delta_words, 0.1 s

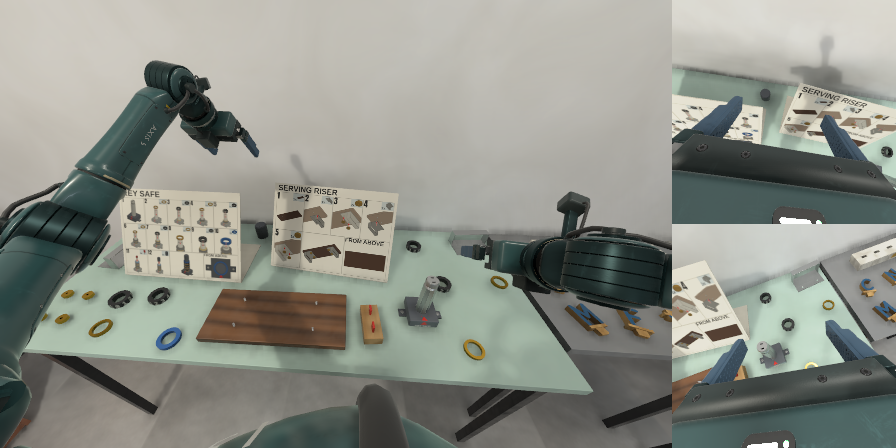R 314 308 305, 20 64 74, 97 -3 -24, 110. L -274 207 598, 9 79 60, 99 0 -15, 110. Base. Camera 1402, 0 60 80, 100 0 0

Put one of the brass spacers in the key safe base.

R right 0 L right 0 B525469511
